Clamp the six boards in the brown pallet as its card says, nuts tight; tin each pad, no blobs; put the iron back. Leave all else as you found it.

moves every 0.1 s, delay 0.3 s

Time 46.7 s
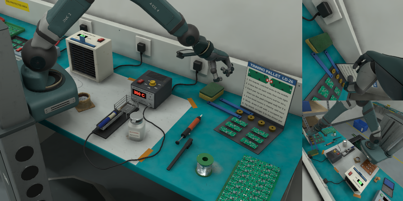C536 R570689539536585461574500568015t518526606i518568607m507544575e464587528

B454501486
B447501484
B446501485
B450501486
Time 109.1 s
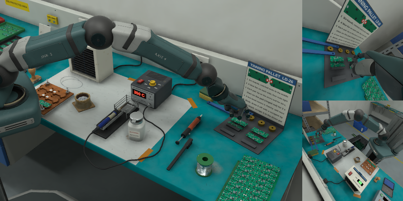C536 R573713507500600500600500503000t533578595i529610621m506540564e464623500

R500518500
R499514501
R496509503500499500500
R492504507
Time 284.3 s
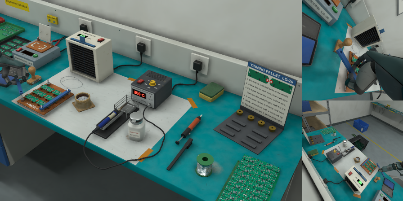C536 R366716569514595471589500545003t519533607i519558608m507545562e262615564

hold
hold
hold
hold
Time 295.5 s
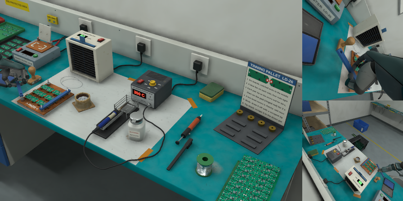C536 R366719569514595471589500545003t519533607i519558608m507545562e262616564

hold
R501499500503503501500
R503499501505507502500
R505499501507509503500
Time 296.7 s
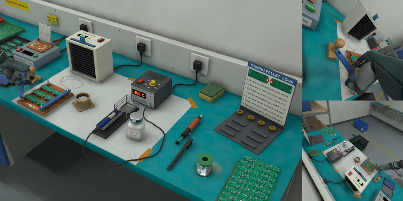C536 R370719571502600491598500518003t519533607i519557608m507545562e265622563

R506500499507510500500
R505500499507510500500
R506499499508511499500
R506499498508511499500
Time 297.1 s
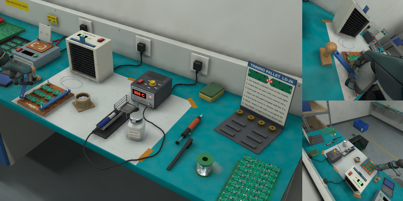C536 R372719571500600502600500501003t519533607i519557608m507545562e266624562

R506500498508511499500
R506500498508511499500
R505500498508510498500
R505500498508510498500
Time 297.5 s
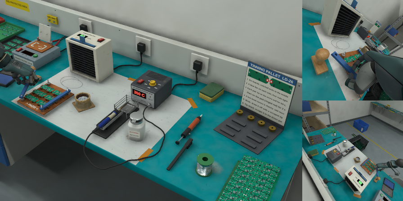C536 R375719571502599514599500484003t519533607i519557608m507545562e267626562

R505500498508510498500
R505500497508510497500
R505500497508510496500
R504500497508510496500
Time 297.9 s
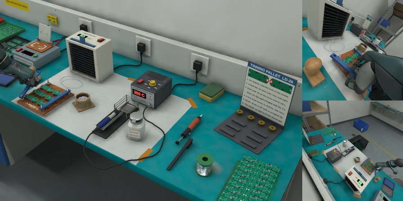C536 R378719571508596525595500469003t519533607i519557608m507545562e267628561

R504500497508510496500
R504499497508510495500
R504500496508509495500
R503499497507508496500
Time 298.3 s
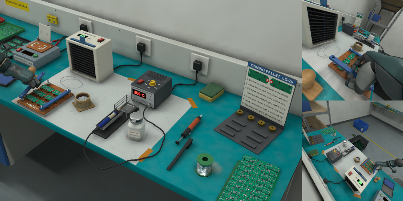C536 R380719570518592535589500455003t519533607i519557608m507545562e267628560

R502499498506506497500
R501499499503503498500
R500499499501501499500
Rt499507496i500494496
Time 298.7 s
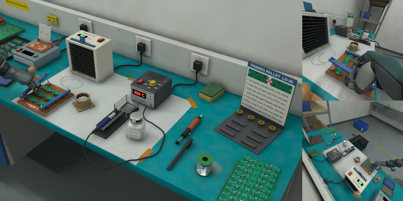C536 R382719569528586542583500445003t520533607i519557608m507545562e267628560

hold
hold
hold
hold
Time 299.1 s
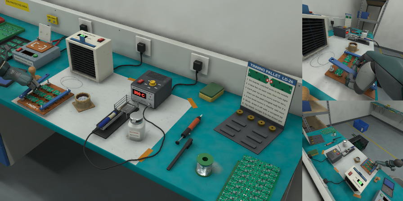C536 R383719569529586543583500444003t519533607i518557607m507545562e267628559

hold
hold
hold
hold
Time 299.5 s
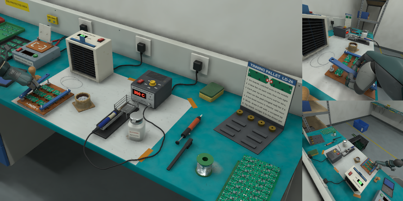C536 R383719569529586543583500444003t519533607i518557607m507545562e267628559

hold
hold
hold
hold
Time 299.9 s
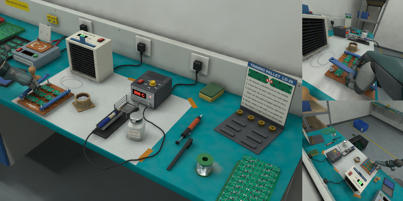C536 R383719569529586542583500444003t519533607i518557607m507545562e267628559

hold
hold
hold
hold
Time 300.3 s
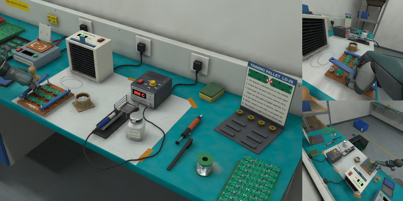C536 R383719569529586542583500444003t519533607i518557607m507545562e267628559

hold
hold
hold
hold
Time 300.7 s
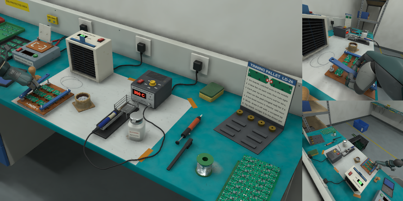C536 R383719569529586542583500444003t519533607i518557607m507545562e267628559

hold
hold
hold
hold
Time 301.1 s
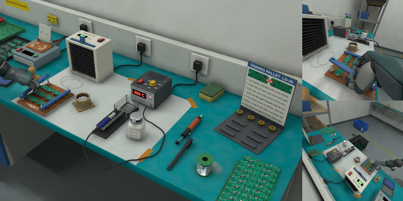C536 R383719569529586542583500444003t519533607i518557607m507545562e267628559

hold
hold
hold
hold
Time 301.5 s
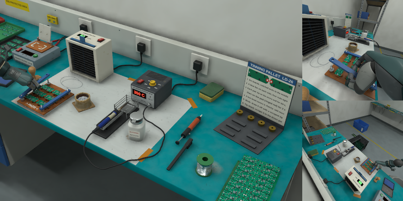C536 R383719569529586542583500444003t519533607i518557607m507545562e267628559

hold
hold
hold
hold
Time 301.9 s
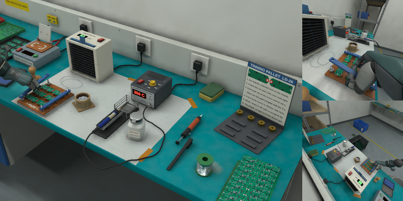C536 R383719569529586542583500444003t519533607i518557607m507545562e267628559

Ri501495497
hold
hold
hold
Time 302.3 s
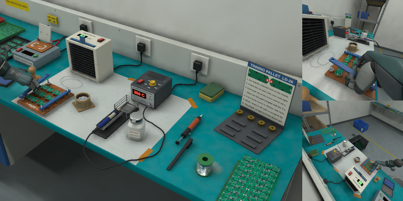C536 R383719569529586542583500444003t519533607i518557607m507545562e267628559

hold
hold
hold
hold
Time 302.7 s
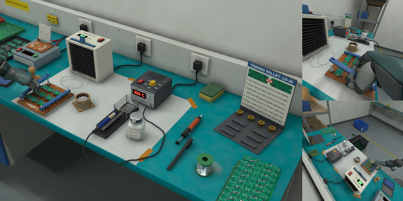C536 R383719569529586542583500444003t519533607i518557608m507545562e267628559

hold
hold
hold
hold
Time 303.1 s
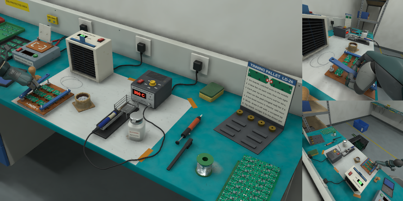C536 R383719569529586542583500444003t519533607i518557608m507545562e267628559

hold
hold
hold
Rt499507495
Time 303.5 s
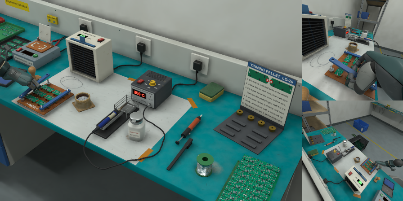C536 R383719569529586542583500444003t519533607i518557608m507545562e267628559

hold
hold
hold
R499503501499499500500
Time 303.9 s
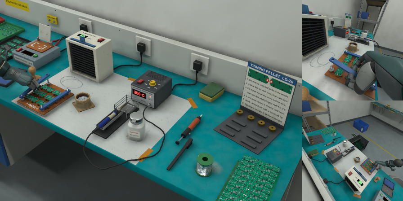C536 R383719569529586542583500444003t519533606i518557608m507545562e267628559

R499507503499498501500
R499509503
R499508502499499501500
R500505502
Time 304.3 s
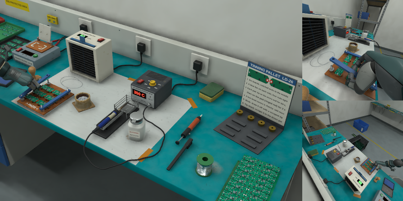C536 R383720569528586542584500445002t519534605i518558608m507545562e267629560

hold
R501501500
hold
R501501500
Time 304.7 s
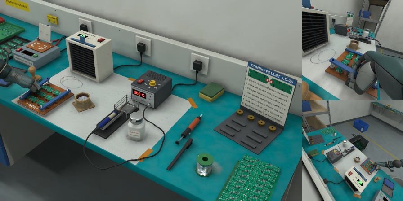C536 R382722569527587542584500446002t518534605i518558608m507545562e268631560

hold
R500502500
hold
R500502501
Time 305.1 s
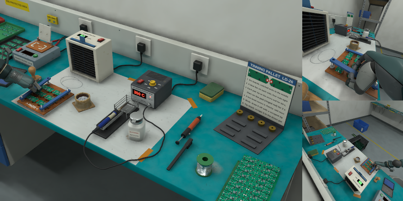C536 R383722569527587542584500446002t519534605i518558607m507545562e268632560

hold
Rt499505498i501493498
hold
hold
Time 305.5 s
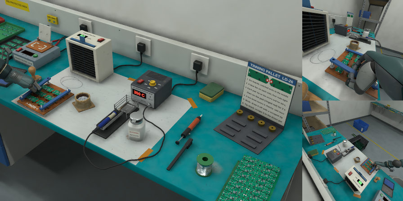C536 R383723569527587542584500446002t519535605i518558607m507545562e268632560

R500502501499499501500
R501502501499498501500
R501502502
R500502502
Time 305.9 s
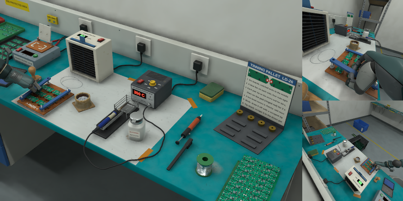C536 R383722569526587541584500446002t519534605i518558608m507545562e268632560

R499502502
R499502503
hold
R499502502
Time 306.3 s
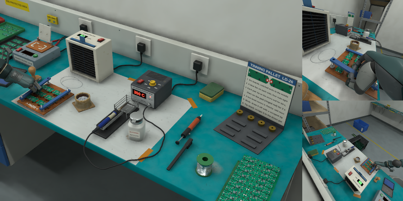C536 R383722569526588541585500447002t518534605i518558608m507545562e268632560

hold
R499499502i502493495
R500500501
R501501500
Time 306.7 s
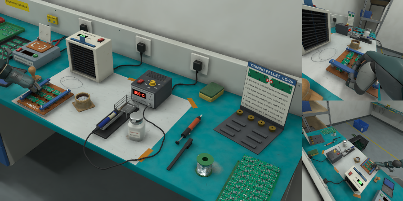C536 R382723570526588541585500447002t518534606i518558608m507545562e268632560

hold
hold
hold
hold
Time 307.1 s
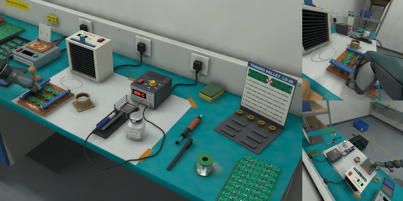C536 R382723570525588541585500447002t518534606i519558608m507545562e268632560

hold
hold
hold
hold
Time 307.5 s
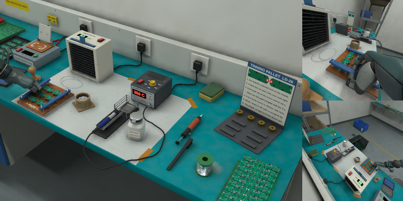C536 R382723570526588541585500447003t518534606i519558608m507545562e268632560

hold
hold
hold
hold
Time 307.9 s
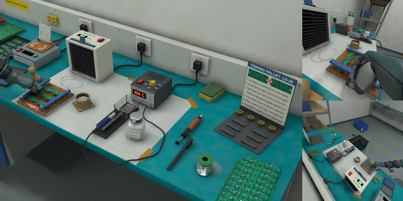C536 R382723570526588541585500447003t518534606i519558608m507545562e268632560

hold
hold
hold
hold
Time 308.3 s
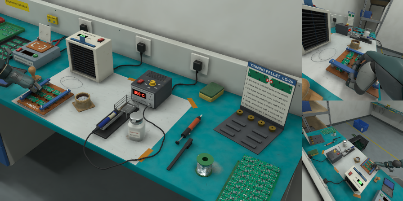C536 R382723570526588541585500447003t518534606i519558608m507545562e268632560

hold
hold
hold
hold
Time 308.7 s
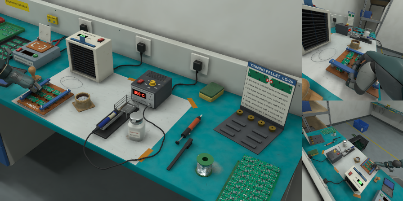C536 R382723570526588541585500447003t518534606i519558608m507545562e268632560

hold
hold
hold
hold
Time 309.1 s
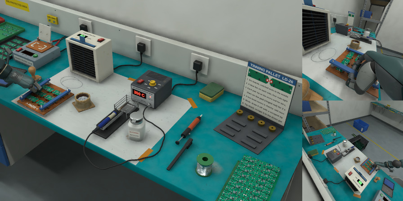C536 R382723570526588541585500447003t518534606i519558608m507545562e268632560

hold
hold
hold
Rt501505498
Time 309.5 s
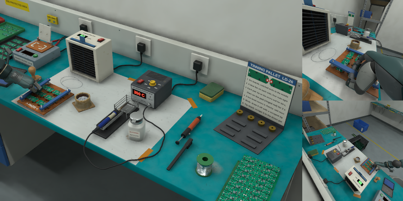C536 R382723570526588541585500447003t518534606i519558608m507545562e268632560

hold
hold
hold
R500502500
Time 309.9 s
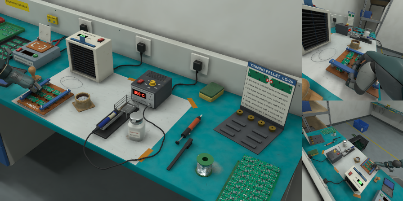C536 R382723570526588541585500447003t518534606i519558608m507545562e268632560

R500503499501501499500t500504498i500494497
R500503499t500501499i500498499
R500501500t500499500i500501500
Rt500496500i500503500
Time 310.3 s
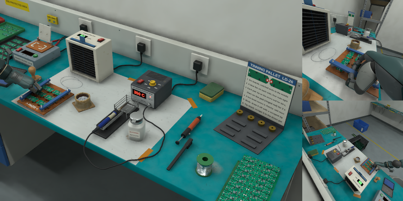C536 R383724570526587541584500446003t518534606i519558608m507545562e268632560

Rt499494501i500505500
Rt499493502i499507500m500499505
Rt499494501i499505500m500499506
Ri499502500m500500506
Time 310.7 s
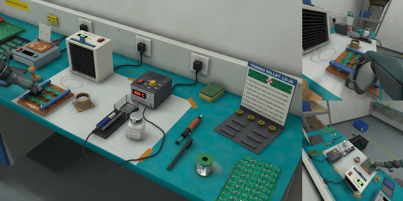C536 R383724570527587541584500446007t518531606i519561608m507545562e268633560

R500499500t499500500m499500506
R500492500t500502500m499500506
R500484500t500503500
R499479500
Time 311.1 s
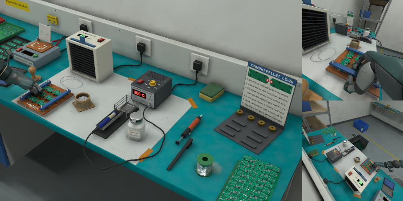C536 R383724570527587541584500446015t517525607i517566608m507544569e268633560

R499476499m500500501
R500471499
R500469500
R500473501
